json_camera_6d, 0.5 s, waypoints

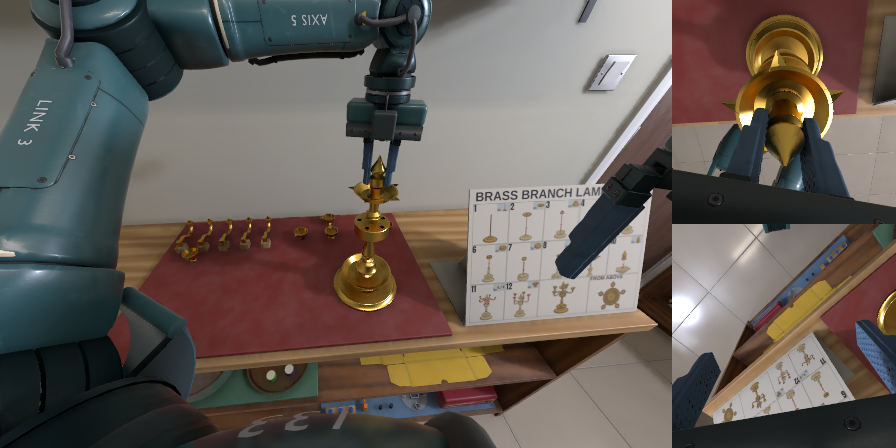R 260 48 174, 0 80 60, -90 -26 35, 110. L 74 -83 398, 0 79 61, 98 13 -16, 26. Base. Head 26 37. Camera 487, 0 -80 -60
{"right": {"position": [0.260, 0.048, 0.174], "rotation": [-0.436, 0.544, -0.717, -0.900, -0.264, 0.347], "gripper": 0.110}, "left": {"position": [0.074, -0.083, 0.398], "rotation": [0.204, -0.594, 0.778, 0.979, 0.125, -0.161], "gripper": 0.026}, "base": [0.000, 0.000, 0.000], "head": [0.451, 0.649]}

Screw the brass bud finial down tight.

{"right": {"position": [0.260, 0.048, 0.174], "rotation": [-0.436, 0.544, -0.717, -0.900, -0.263, 0.347], "gripper": 0.110}, "left": {"position": [0.073, -0.084, 0.399], "rotation": [0.977, -0.124, 0.172, 0.212, 0.597, -0.774], "gripper": 0.000}, "base": [0.000, 0.000, 0.000], "head": [0.441, 0.648]}
